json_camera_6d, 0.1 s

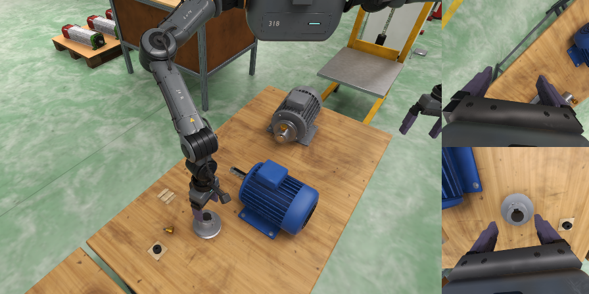R -47 198 939, 3 71 70, -53 61 -59, 78. L 650 -51 942, -13 78 61, -99 -12 -6, 94. Base. Camera 924, 0 -70 -72
{"right": {"position": [-0.047, 0.198, 0.939], "rotation": [0.844, 0.354, -0.402, -0.534, 0.605, -0.590], "gripper": 0.078}, "left": {"position": [0.650, -0.051, 0.942], "rotation": [-0.026, 0.616, -0.787, -0.991, -0.121, -0.062], "gripper": 0.094}, "base": [0.000, 0.000, 0.000]}

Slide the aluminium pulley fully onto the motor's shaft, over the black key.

{"right": {"position": [-0.050, 0.212, 0.947], "rotation": [0.848, 0.376, -0.373, -0.530, 0.605, -0.594], "gripper": 0.078}, "left": {"position": [0.650, -0.051, 0.943], "rotation": [-0.026, 0.616, -0.787, -0.990, -0.122, -0.063], "gripper": 0.094}, "base": [0.000, 0.000, 0.000]}
